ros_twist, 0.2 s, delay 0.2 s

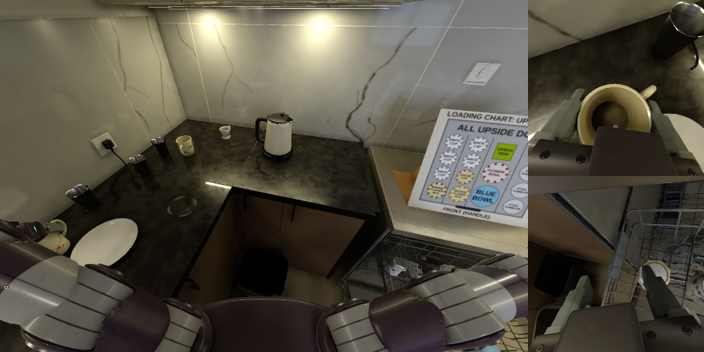R 313 -583 722, 64 29 -72, 16 -96 -25, 69. L 299 712 947, 49 42 -76, 64 -76 0, 82. Base. Head 0 43. Camera 23 0 1467, 73 0 -68, 0 -100 0

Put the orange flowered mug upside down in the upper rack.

right_twist: {linear: {x: 0.016, y: 0.184, z: 0.103}, angular: {x: 0.40, y: -0.03, z: 0.03}}
right_gripper: {position: 0.077}
left_twist: {linear: {x: 0.091, y: -0.221, z: 0.039}, angular: {x: -0.23, y: -0.25, z: -0.13}}
left_gripper: {position: 0.072}
cmd_vel: {linear: {x: 0.000, y: 0.000}, angular: {z: 0.00}}
head: {pan: 0.00, tilt: 0.00}
